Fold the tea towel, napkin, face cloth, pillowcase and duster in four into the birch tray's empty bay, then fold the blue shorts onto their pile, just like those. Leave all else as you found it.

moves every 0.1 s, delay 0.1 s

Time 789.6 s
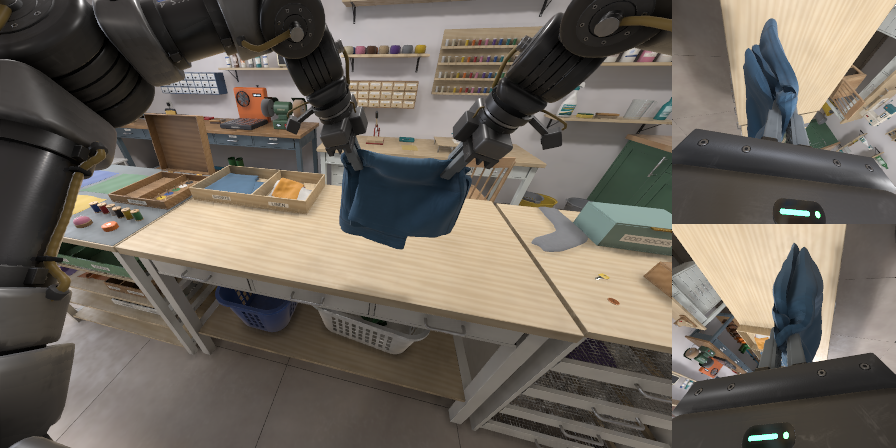C535 R558550357480586547478542412009e606503275 L514549368540586532522457588007e432503320

R494495471495500501500e503488485 L493495470495500501500
R496497481 L495496480
R498498492
hold
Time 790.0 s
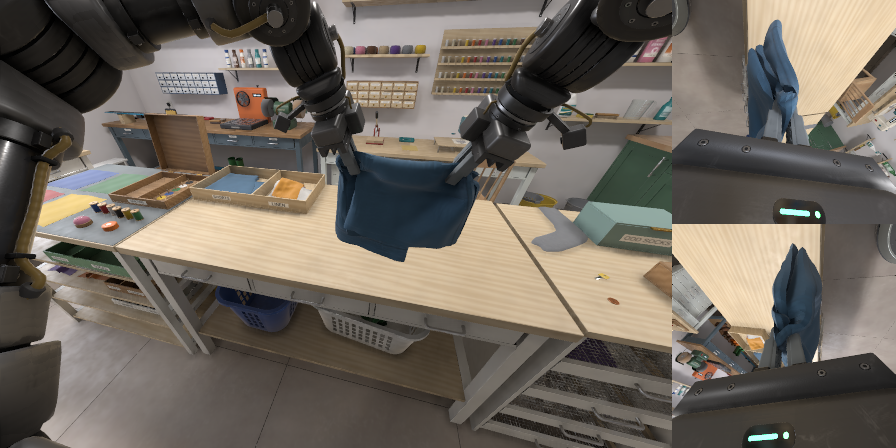C535 R555548347479588542477538410009e608499270 L512547357539588528522462590007e428499316

hold
hold
hold
hold
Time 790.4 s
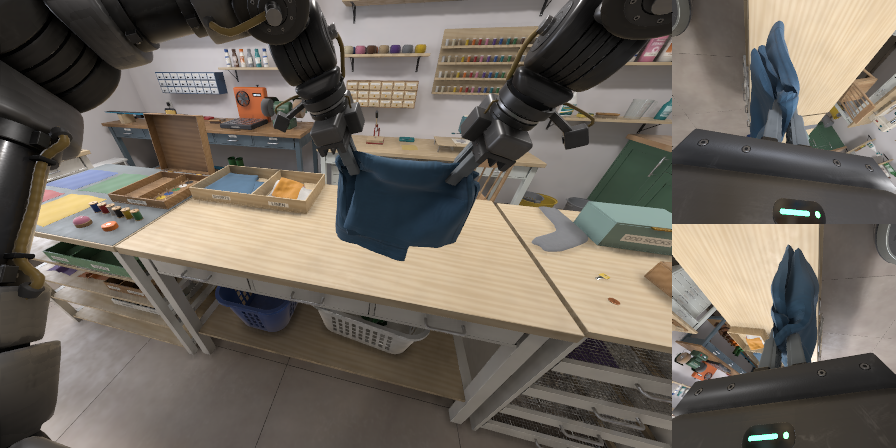C535 R555548346479588542477537410009e608499269 L512548357539588527522463590007e428499316

R499499498 L500499499
hold
R500499499
hold
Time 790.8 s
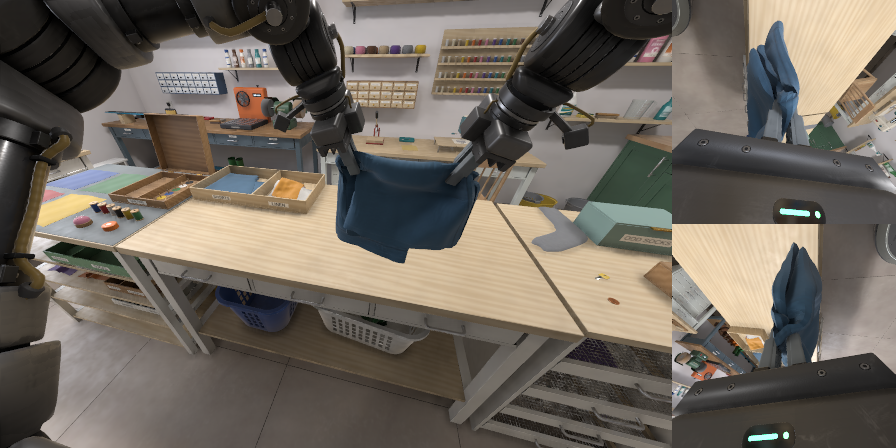C535 R555548346479588542478537410009e608499269 L512548357539588527522462590007e428499316

hold
hold
B500500504
B500500512
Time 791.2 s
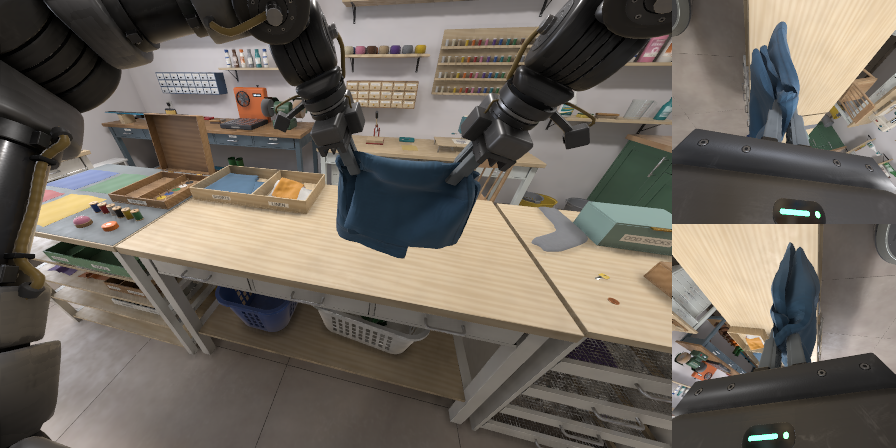C535 R555548346479588542478537410009e608499269 L512547357539588527522462590007e428499316

B500500521
R498499500 B500500529
R497499500 L497499500 B500500536
B500500544
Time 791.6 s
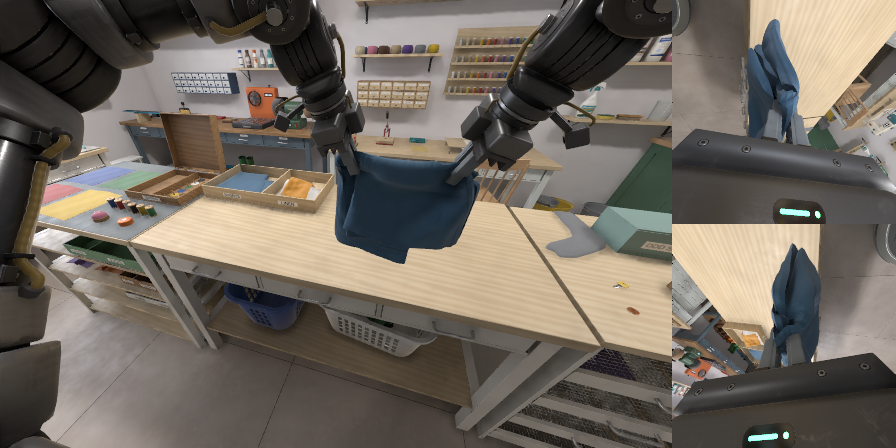C535 R555548346479588542477537410009e608499269 L512548357538588527523462590007e428499316

B500500550
L499499499 B500500556
R499499500 B500500563
L498499499500499500500 B500500568
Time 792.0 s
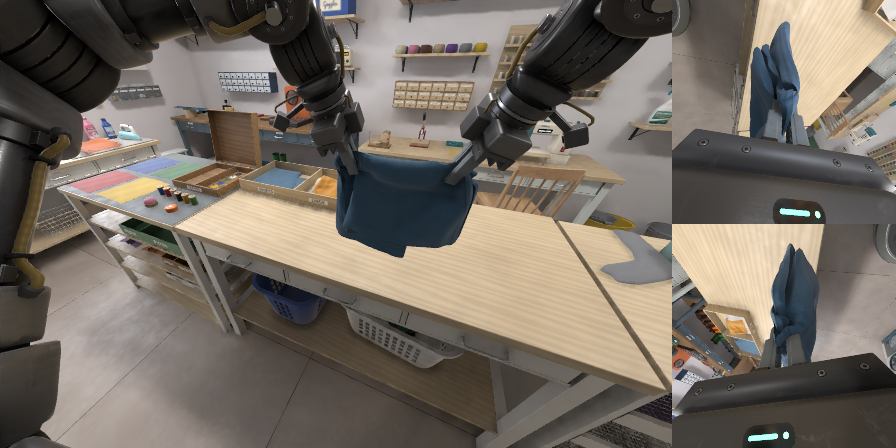C535 R555548346479588542477537410009e608499269 L511547357539588527523463590007e428499316

B500500574
B500500577
R499500499 B500500581
L499499499 B500500582
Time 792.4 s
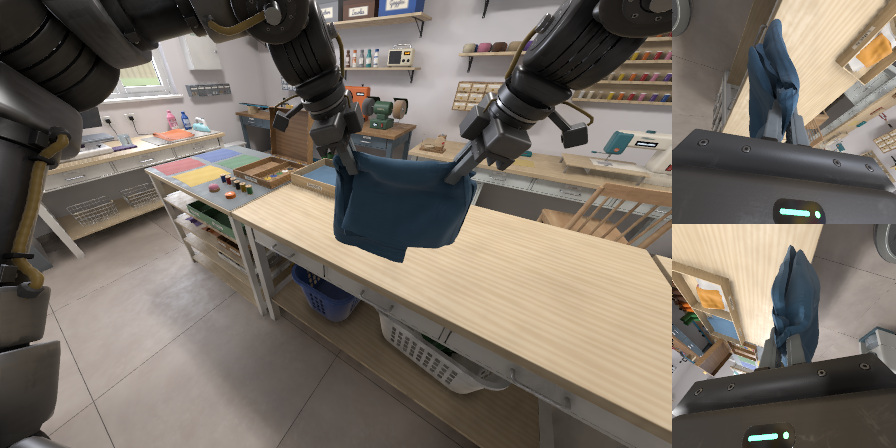C535 R555548346479588542477537410009e606498273 L511547357538588527522463590007e425499314

R499499499500499500500 B500500585
B500500586
B500500587
B500500586
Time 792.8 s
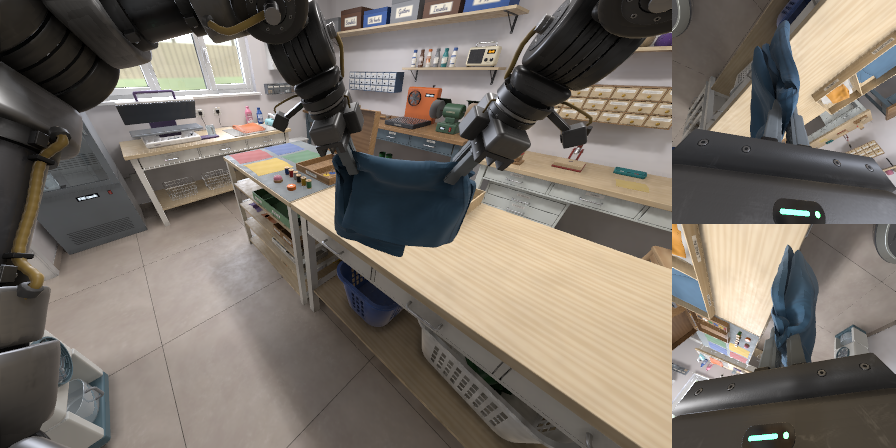C535 R554548346478588541478537410008e606499273 L511547357538588527522463590007e425499313

B500500586
B500500583
L500499499 B500500582
B500500578
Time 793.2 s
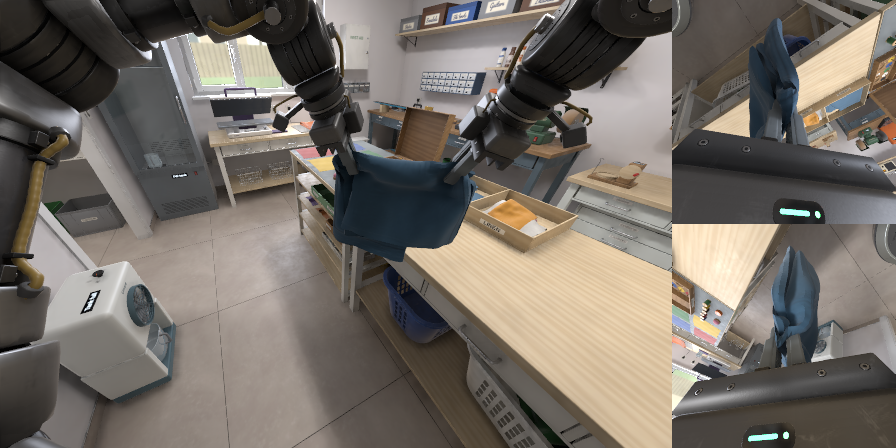C535 R554548346478588541478537410008e608499270 L511547357538588527522463590007e428499316

B500500574
B500500568
B500500564
R502500499 L501499499 B500500557
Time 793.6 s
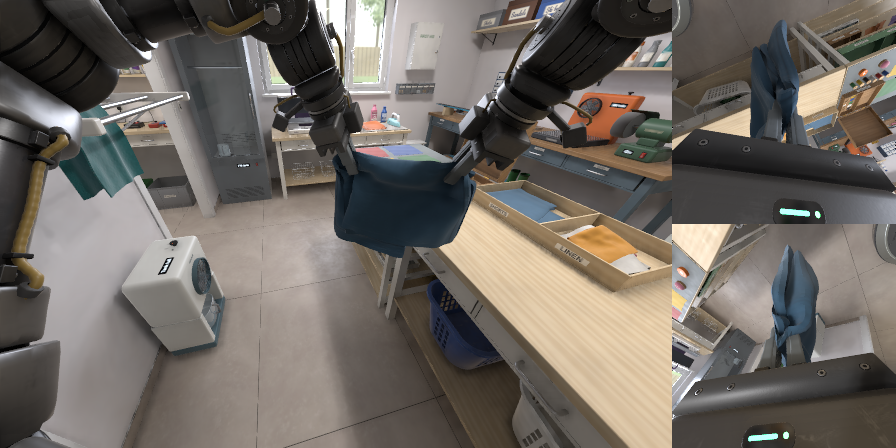C535 R554548346478588541478537410008e606499272 L511548357538588527522463590007e426499314

B500500550
B500500543
R501499499 B500500536
R501499498 L501499499500500500500 B500500529
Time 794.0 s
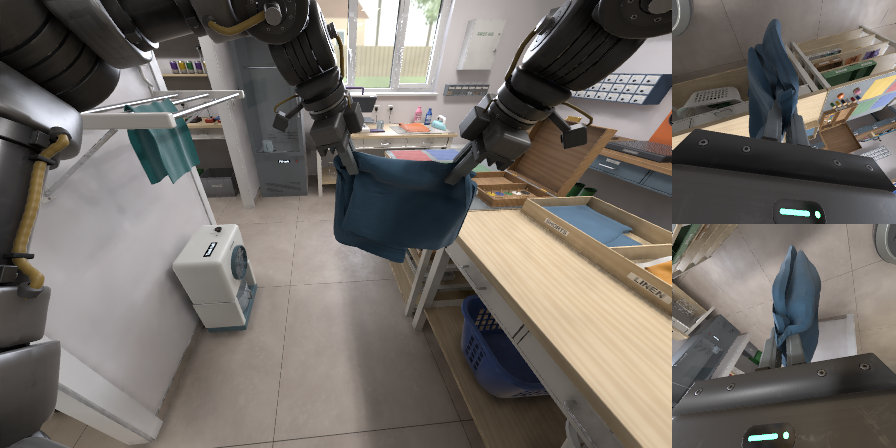C535 R555548346478588541478537410008e608499270 L511548357538588527522463590007e428499316

B500500521
L501499499 B500500513
R502499499 L502499499
B503500501
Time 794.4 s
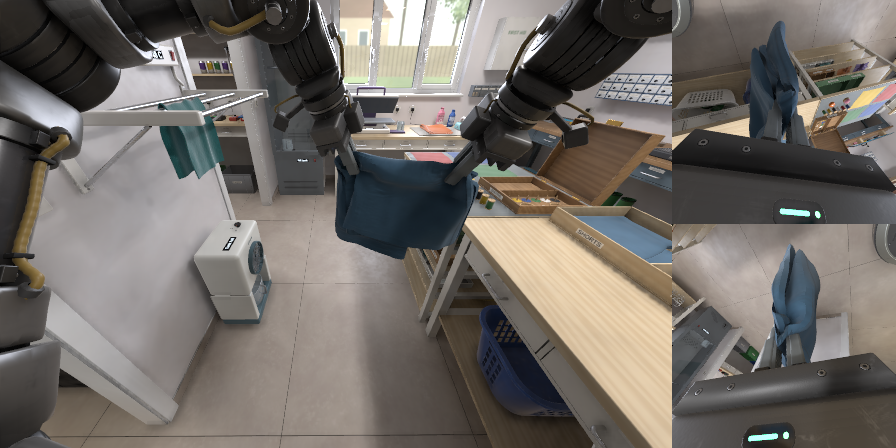C535 R555548346478588541478537410008e608499269 L511547357538588527522463590007e428499316

B509500499
B515500500
B521500500
B526500500
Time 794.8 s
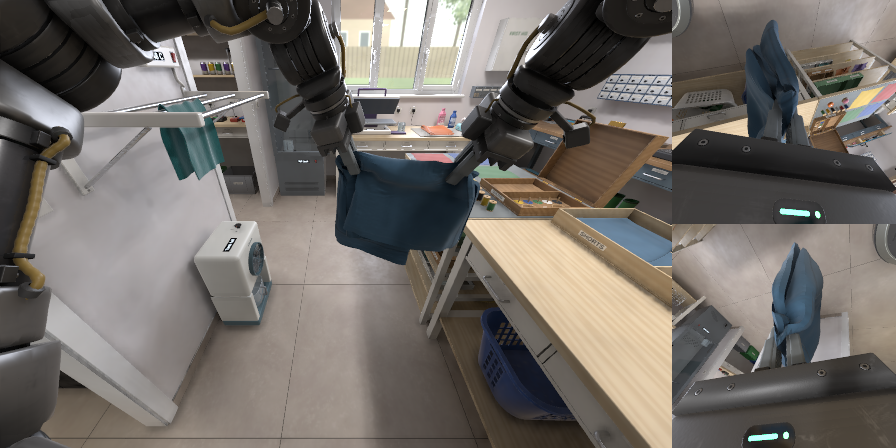C535 R555547346478588542478537410008e608499270 L512547357538588527522462590007e428499317

B532500500
B537500501
B543500501
B548500501
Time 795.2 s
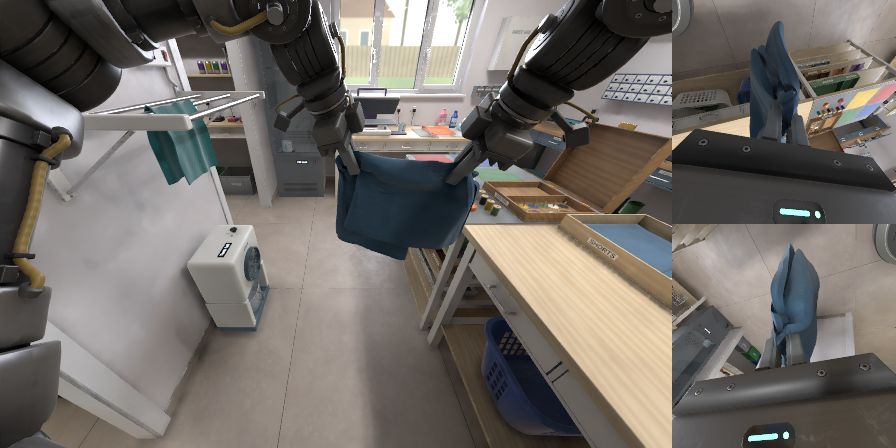C535 R555547346478588542478537410008e609499272 L512547357538588527522462590007e429499319

B553500501
L500501502 B556500501
B560500501
B564500502
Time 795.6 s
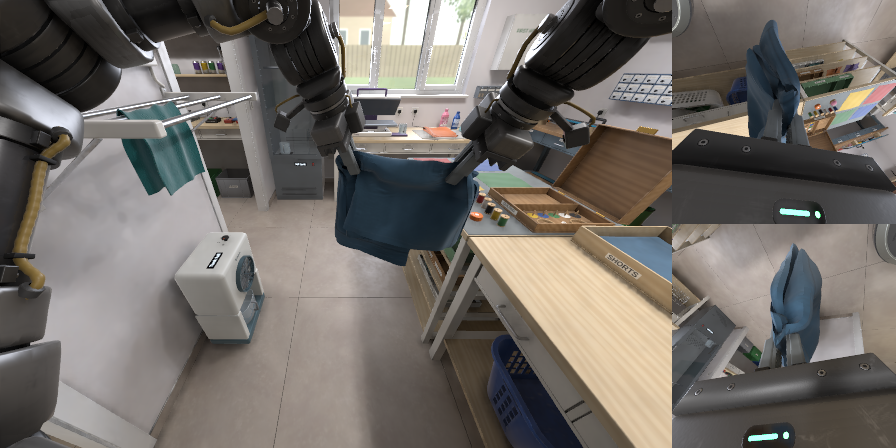C535 R555547346478588542478537410008e609499273 L512548357538588527522463590007e429499319

B567500502
B569500502
B572500501
B575500502
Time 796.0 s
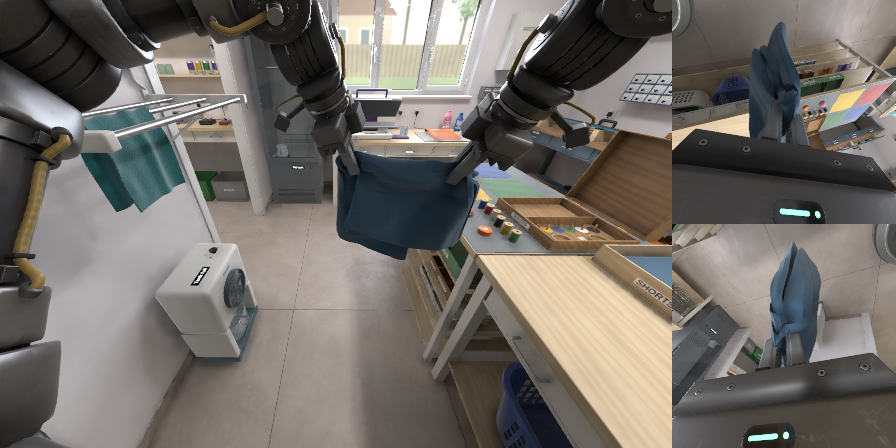C535 R555547346478588542478537410008e608499269 L512548357538588527522463590007e428499316

B575500502
B576500502
B577500501
B577500501
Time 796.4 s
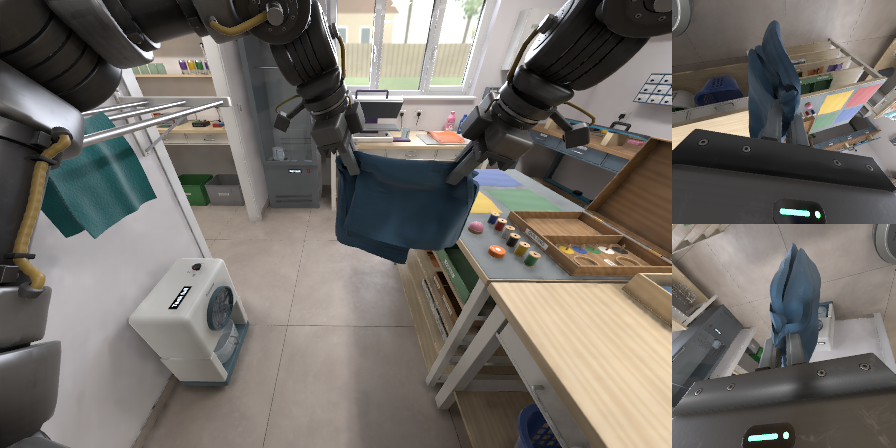C535 R555548346478588541478537410008e608499269 L512548357538588527522463590007e428499316

B576500502
B575500502
B575500502
B572500501
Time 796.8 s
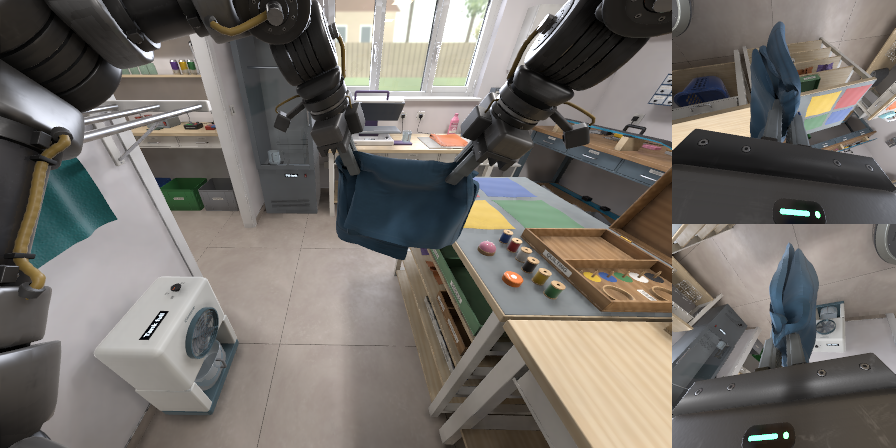C535 R555548346478588541478537410008e609499273 L512548357538588527522463590007e429499320

B570500501
B567500501
B564500502
B561500502
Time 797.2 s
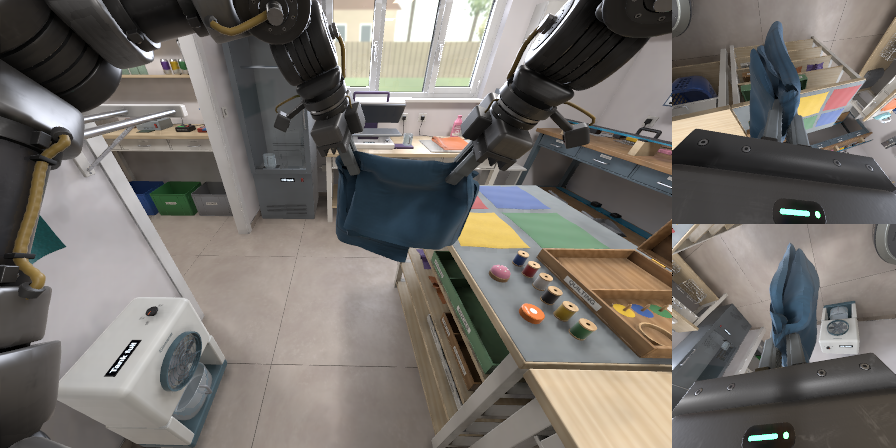C535 R555548346478588541478537410008e608499269 L512548357538588527522463590007e428499316

B557500501
B552500501
R500499498 B548500501
B543500501
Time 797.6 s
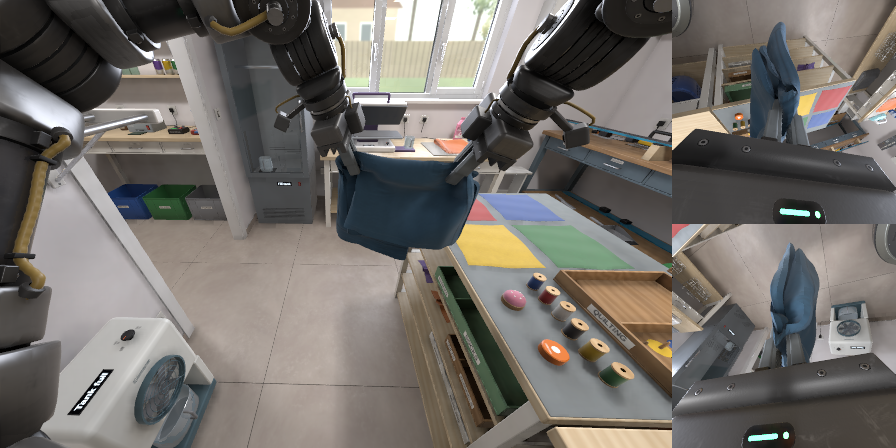C535 R555548346478588541478537410008e608499269 L512548357538588527522463590007e428499316

B538500501
B533500501
B527500501
B521500500
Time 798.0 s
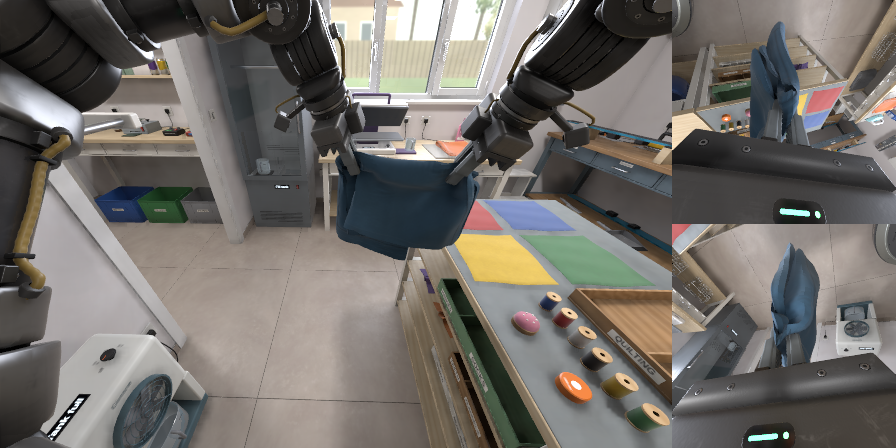C535 R555548346478588541478537410008e608499269 L512548357538588527522463590007e428499315

B515500500
B509500500
B504500499
B501500495
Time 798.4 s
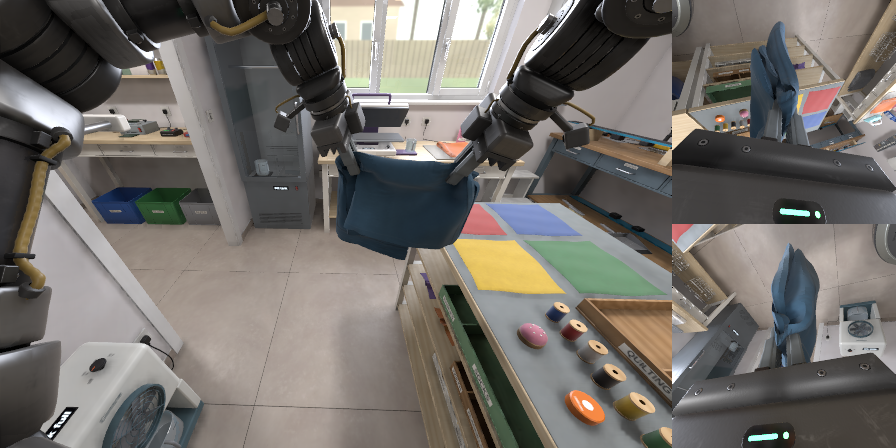C535 R555548346478588541478537410008e608499269 L512548357538588527522463590007e428499315

B500500488
B499500479
L502499500500500500500 B500500471
R502500499 B500500464
